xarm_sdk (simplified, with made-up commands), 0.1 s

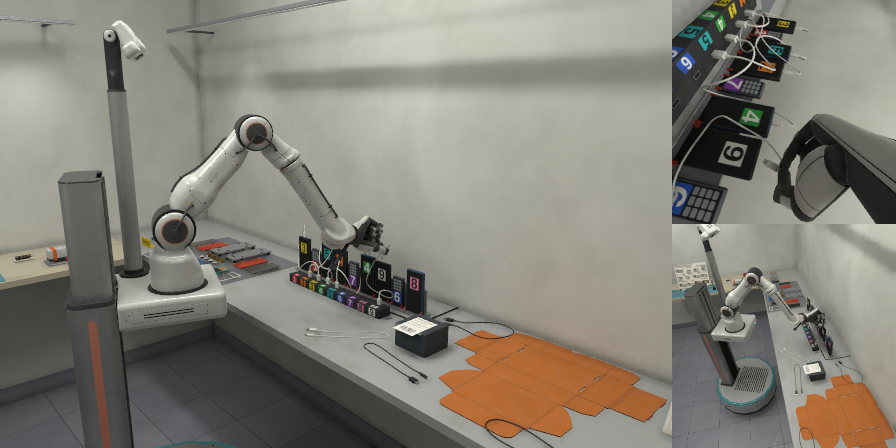R 796 112 985, 90 -7 -43, 14 98 14, 0, tips 23 57 155, 27 74 157, 9 64 89, -15 60 80, -31 59 73. Base. Camera -27 -1579 1538, 34 91 -24, 94 -35 -1
arm.set_servo_cartesian([795.5, 112.3, 985.5, 162.7, 62.9, 156.4])
arm.set_gripper_position(0)
arm.move_thumb(23.4, 56.7, 155.2)
arm.move_index(27.0, 74.3, 157.0)
arm.move_middle(9.1, 63.5, 89.5)
arm.move_ring(-14.5, 60.3, 79.9)
arm.move_little(-30.9, 59.0, 72.7)
base.move(0.0, 0.0, 0.0)

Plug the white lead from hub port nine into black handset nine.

arm.set_servo_cartesian([795.7, 112.3, 984.8, 162.5, 63.1, 155.7])
arm.move_thumb(25.4, 66.2, 150.4)
arm.move_index(28.5, 65.2, 151.7)
arm.move_middle(9.1, 63.6, 89.4)
arm.move_ring(-14.9, 60.7, 79.4)
arm.move_little(-30.1, 58.7, 73.3)
